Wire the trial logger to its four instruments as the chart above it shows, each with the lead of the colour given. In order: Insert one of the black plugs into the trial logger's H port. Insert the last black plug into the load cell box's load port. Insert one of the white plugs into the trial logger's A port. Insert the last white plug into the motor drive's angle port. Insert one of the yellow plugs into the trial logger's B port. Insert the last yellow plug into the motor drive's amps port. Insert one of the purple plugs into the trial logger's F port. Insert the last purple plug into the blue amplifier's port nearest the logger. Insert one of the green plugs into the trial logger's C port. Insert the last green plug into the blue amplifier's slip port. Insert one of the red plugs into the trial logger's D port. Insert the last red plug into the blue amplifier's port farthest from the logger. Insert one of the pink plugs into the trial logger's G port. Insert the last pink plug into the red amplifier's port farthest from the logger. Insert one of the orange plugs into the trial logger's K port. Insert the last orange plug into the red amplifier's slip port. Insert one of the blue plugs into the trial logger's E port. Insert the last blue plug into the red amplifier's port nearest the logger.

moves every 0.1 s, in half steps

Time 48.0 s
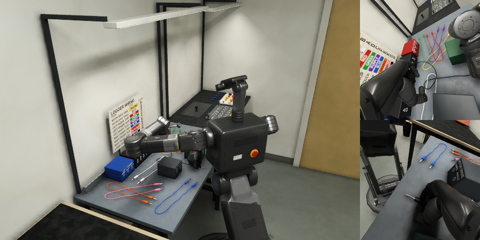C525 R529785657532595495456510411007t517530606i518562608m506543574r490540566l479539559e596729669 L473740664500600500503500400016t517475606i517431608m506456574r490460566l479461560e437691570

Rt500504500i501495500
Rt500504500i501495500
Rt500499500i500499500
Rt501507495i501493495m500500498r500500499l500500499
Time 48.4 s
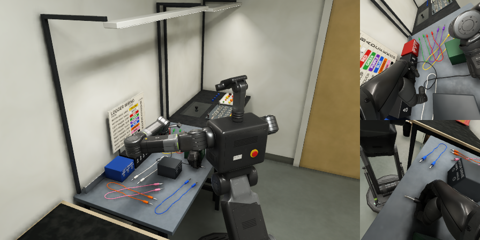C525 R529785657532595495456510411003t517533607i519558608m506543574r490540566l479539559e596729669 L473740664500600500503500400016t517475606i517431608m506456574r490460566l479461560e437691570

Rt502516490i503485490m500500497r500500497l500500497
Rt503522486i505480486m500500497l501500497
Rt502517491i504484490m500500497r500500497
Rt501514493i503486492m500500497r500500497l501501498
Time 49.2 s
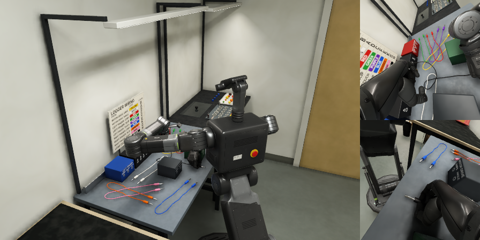C525 R529785657532595495456510411001t518535606i519558607m506543567r490540559l479540554e596729669 L473740664500600500503500400016t517475606i517431608m506456574r490460566l479461560e437691570

Rm500500497r500501498l500501498
hold
R503498497
R504498496m500501498r499501499l500501499
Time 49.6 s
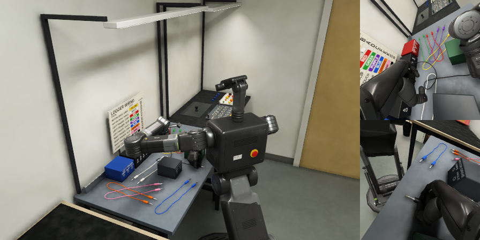C525 R529785657532595495456510411001t518535606i519558607m506543564r490541558l479541552e596729669 L473740664500600500503500400016t517475606i517431608m506456574r490460566l479461560e437691570

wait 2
Rm500501500r500501499
hold
R503496500 L503498500
R503492500 L510500504500508500500
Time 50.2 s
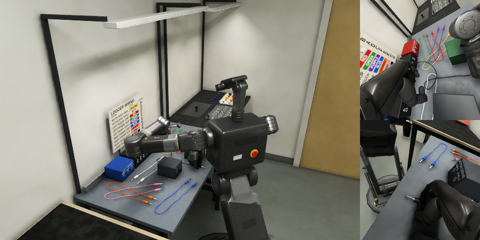C525 R529785657532594495456510411001t518535606i519558607m506545563r490542556l478542551e596729669 L473740664500600500503500400016t517475606i517431608m506456574r490460566l479461560e437691570

R503484500 L519504512500516500500
R506470497503506500500 L532508524500530500500
R512454492506512500500 L544514532500544500500
R521434486510524501500 L557518541500556500500
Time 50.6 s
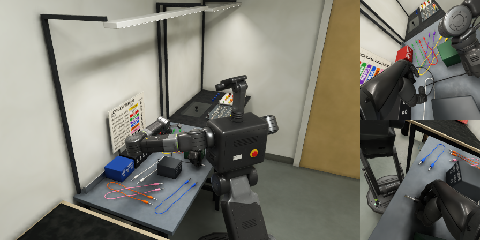C525 R530780656532595495452512413001t518535606i519558607m506545563r490542556l478542551e599728670 L479742669500600500483500401016t517475606i517431608m506456574r490460566l479461560e438692576

R529420480514534499500t501510495i502488494r500501499 L563520546500562500500
R538408473520546496500t502513493i503486492 L568520550501566501500
R545400468522554493500t502515492i503484490 L568520550503568500500
R548396465522558490500t502518490i504483488 L568522547500568500500
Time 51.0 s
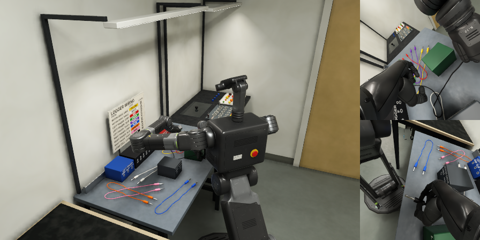C525 R537762652533594498429524434001t518535606i518557608m506545563r490543556l478542551e612725676 L492746679500600500441500419016t517475606i517431608m506456574r490460566l479461560e442697591

R548396465521558489500t502520488i504481486e527458527 L568522547500568500500
R548398465519558485500t503522486i505479484 L566522549501568501500
R545404471516558482500e500436533 L565524548503566500500
R540422482512560484500e502426534 L560528544501560499500
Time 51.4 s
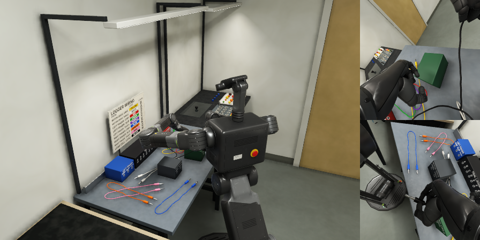C525 R546744646539592498413536466001t518535606i518557607m506545563r490543556l478542551e615716681 L503751688500600500413500450016t517475606i517431608m506456574r490460566l479461560e452702610

R535444497508564485500e516420533 L551532536500552500500
R528476514502566489500e531448520 L537536525501536501500
R520498532498566493500t503519488i505480486l500500499 L525536514501524501500
R514516542496566496500t502515491i504484489m500500499r500501499l500501499 L512528505
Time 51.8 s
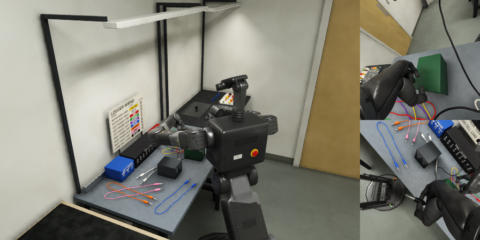C525 R552735646543589483411545508001t518535606i518557607m506545563r490543556l478542551e621705686 L513758695500600500402500480016t517475606i517431608m506456574r490460566l479461560e464706622

R511524548496568496500t501511494i503488492m500501498 L503520500
R511528550497568497500t500508496i502490494m500500499
R511530550497568500500 L500502497
R511530550499568501500t501509496l500499500
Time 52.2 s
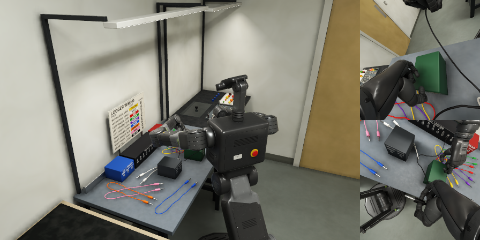C525 R554741657529587460428547551002t518535606i518557607m506545562r490544555l478543550e631708684 L513762695500600500401500483016t517475606i517431608m506456574r490460566l479461560e465707622

R511530550499568501500
R511532548499568501500
R512534543502568504500
R516542536508568510500
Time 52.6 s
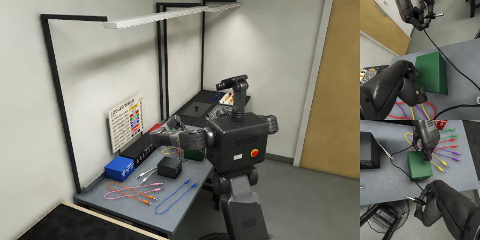C525 R555748667505587450459547578002t518534606i518557607m506545562r490544555l478542550e639712681 L513762695500600500401500483016t517475606i517431608m506456574r490460566l479461560e465707622

R517550529513566512500
R519558520521564513500t501511495i502489493m500500501r500500501
R519562515527562511500t501510495
R519566512532560510500t501511495e513546468
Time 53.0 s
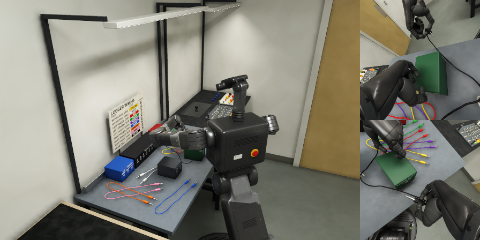C525 R558760673478591466496534594002t518534606i518557607m506545562r490543555l478542550e647720675 L513762695500600500401500483016t517475606i517431608m506456574r490460566l479461560e465707622

R515566511532558507500t502513493i503487491e497550470
R505560512529550504500t502516492i503485490e482548475
R496552513523540502500t502518490i504483488
R486540512516526501500t502517491
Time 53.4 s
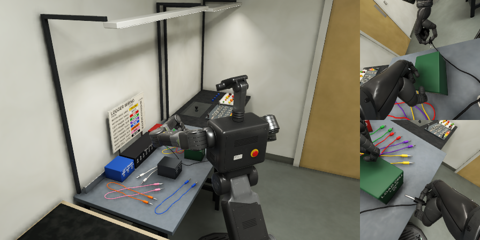C525 R559772677467594494529516594001t518535606i519557607m506545563r490544556l478542550e645729669 L513762695500600500401500483016t517475606i517431608m506456574r490460566l479461560e465707622

R482530511508514500500t502514493i503485490
R482518508t501510495i502489493m500500499r499500499
R486510504t501509496i502490494 L501498499
hold
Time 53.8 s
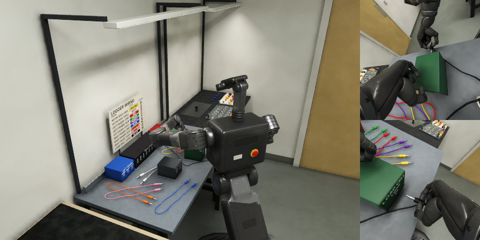C525 R555777679467594500535513593002t518535606i518557607m506545562r490543555l478542550e640733668 L513762695500600500401500483016t517475606i517431608m506456574r490460566l479461560e465707622

hold
hold
L500500497
L500510497
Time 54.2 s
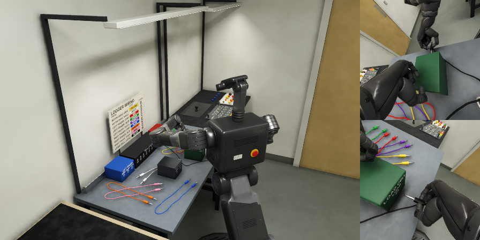C525 R555777679467594500534512593002t518534606i518557607m506545562r489543555l478542550e640733668 L513762695500600500401500483016t517475606i517431608m506456574r490460566l479461560e465707622

L500520497501502501500
L500524497
L500522497
L498524496
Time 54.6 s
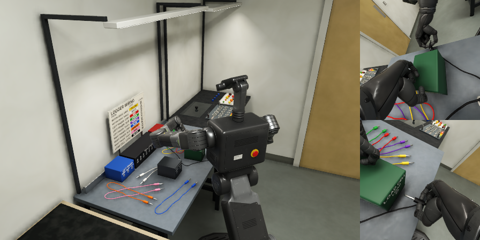C525 R555777679467594500534512593002t518534606i519557607m506545562r489543555l478542550e640733668 L513765695500600501401500484016t517475605i518431606m506456574r490460566l479461560e465709622

L500522497
L500520497t500501501i499500502
Lt500501502
Li499499503
Lt500499501i500500502
Lt500497500i500502500m500500498r500500499l500499498
R496500502 Lt500494499i500504499m500500497r500500497l501500497
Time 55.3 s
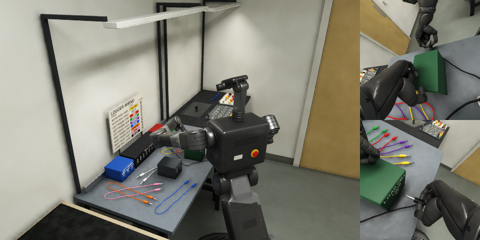C525 R555777678467594500534512593002t518534606i519557607m506545562r489543555l478542550e640733668 L513765695500600501401500484016t517475605i517431606m506456574r490460566l479461559e465709622

R489500506 Lt500495500i500504500m500500497l501500497
R483500509 Lt500495500m500500497r500500497l501500497
R481500510500502500500 Lm500500497r500500497
R482500508 Lt500496500m500500497l500500498
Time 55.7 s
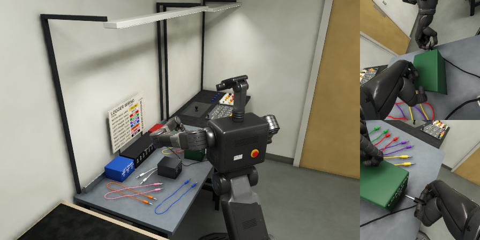C525 R553777680467594500534512593002t518534606i519557607m506545562r489543555l478542550e637733668 L513765695500600501401500484015t517474605i517432606m506456570r490460562l479461556e465709622

R483498507 Lm500500497r500500497l500500498
R486498506 L500518497t500498501i500502501m500500497l500500498
R485498508 Lt500499501i500501501m500500497r500499498l500499498
R486500506 Lt500500501m500500499l500499499
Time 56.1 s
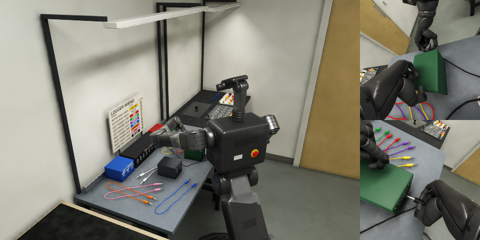C525 R549777681467594500535512593002t518534606i519557607m506545562r489543555l478542550e634734669 L513765695500600501401500484013t517473605i517433606m506456566r490460559l479460553e465709622

Li500500501m500500501r500499501l500499501
Lt500501501m500500503r500500502l500500502
Li500500502m500500504r500500503l500500503
Li500499502r500500503
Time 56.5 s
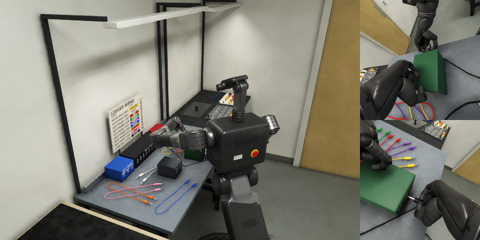C525 R548777681467594500535512593002t518534606i519557607m506545562r489543555l478542550e633734669 L513765695500600501401500484014t517473604i518432605m506456568r490459560l478460555e465709622

Lm500500502l501501502
Lm500500502
Lr500500501
R499500501
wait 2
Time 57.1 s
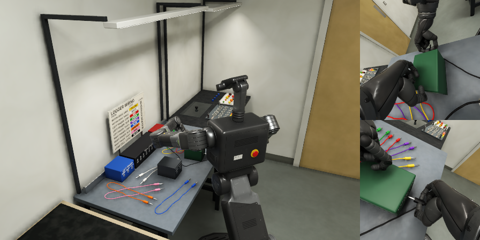C525 R548778681467594500535512593002t518534606i519557607m506545562r489543555l478542550e633734669 L513765695500600501401500484014t517473604i518433605m506456571r490459563l479461557e465709622

hold
R497498503
R493498502500498500500
R488498505
R483498507
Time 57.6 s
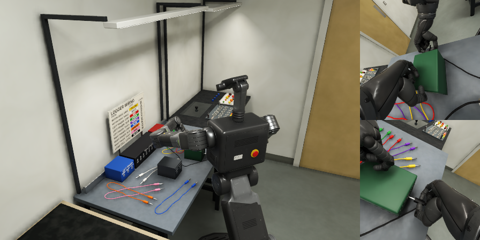C525 R547778682467594500534512593002t517534606i519557607m506545562r489543555l478542550e632734669 L513765695500600501401500484014t517473605i518433605m506456571r490459563l479461557e465709622

R476496508t501511495i503487491m500500501r500500501e479494508
R472496510t502514494i503485490
R472498510t503516492i504483488
R471496511t504518491i504482487
